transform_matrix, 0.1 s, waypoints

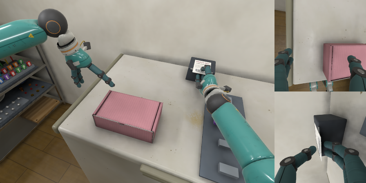R 877 -246 857, 96 20 -18, -18 0 -98, 18, tips 0 -18 145, 12 16 146, -12 17 146. L 624 147 896, 17 -24 -96, -3 -97 24, 126, tips 0 75 146, 12 -74 147, -12 -74 147. Base. Camera 244 -153 1269, 70 24 -68, 32 -95 0
right matrix: 0.195 -0.181 0.964 0.877 -0.980 -0.003 0.198 -0.246 -0.033 -0.983 -0.178 0.857; gripper: 0.018; thumb: 0.000 -0.018 0.145; index: 0.012 0.016 0.146; middle: -0.012 0.017 0.146
left matrix: 0.986 -0.031 0.166 0.624 0.011 -0.970 -0.243 0.147 0.169 0.241 -0.956 0.896; gripper: 0.126; thumb: 0.000 0.075 0.146; index: 0.012 -0.074 0.147; middle: -0.012 -0.074 0.147
base: 0.000 0.000 0.000

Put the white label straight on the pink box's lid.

right matrix: 0.196 -0.181 0.964 0.876 -0.980 -0.004 0.198 -0.246 -0.032 -0.984 -0.178 0.857; gripper: 0.009; thumb: 0.000 -0.013 0.145; index: 0.012 0.013 0.146; middle: -0.012 0.012 0.146
left matrix: 0.985 -0.030 0.170 0.624 0.012 -0.971 -0.240 0.147 0.172 0.238 -0.956 0.896; thumb: 0.000 0.076 0.146
